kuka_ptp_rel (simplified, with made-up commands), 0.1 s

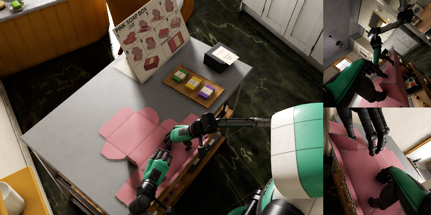R joints 38 32 -42 113 28 -74 19, 508 -66 757, 3 -3 -100, 86 50 1, 58, tips 15 10 124, 21 83 125, 4 83 125, -12 83 122, -27 85 109. L joints 19 20 -9 106 86 -68 -75, 495 56 811, 32 -55 -77, -3 81 -59, 66, tips 15 -7 124, 21 -87 125, 4 -88 125, -12 -90 122, -27 -92 108. Torso joints 179. Base. Camera 172 475 1904, 36 -47 -81, -80 -60 -1

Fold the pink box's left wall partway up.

R: PTP_REL {A1 -0.03, A2 0.02, A3 -0.01, A4 0.10, A5 -0.05, A6 -0.04, A7 0.05}
R: GRIP(42.2)
L: PTP_REL {A1 -1.00, A2 1.20, A3 3.44, A4 -1.12, A5 3.30, A6 -2.04, A7 -0.15}
L: GRIP(54.6)
L: SET_thumb({thumb_x -0.1, thumb_y -0.9, thumb_z -0.4})
L: SET_index({index_x 0.0, index_y -1.5, index_z -0.3})
L: SET_middle({middle_x 0.0, middle_y -3.1, middle_z 0.0})
L: SET_ring({ring_x 0.0, ring_y 1.7, ring_z 0.0})
L: SET_little({little_x 0.7, little_y -1.6, little_z 0.3})
